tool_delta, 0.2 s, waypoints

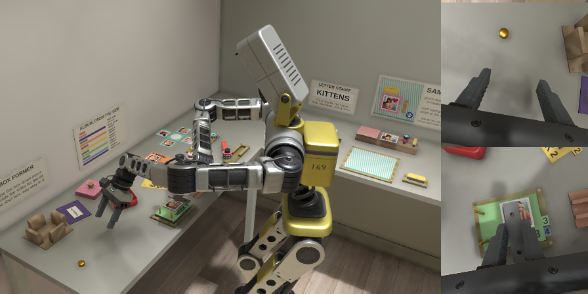R -132 927 1220, -43 87 25, 49 0 87, 21. L -362 904 1052, -41 83 -39, -69 0 73, 66. Base. Camera 1007, 1 50 86, 100 -3 0

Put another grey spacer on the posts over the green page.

R503486503500500500498 L500500500
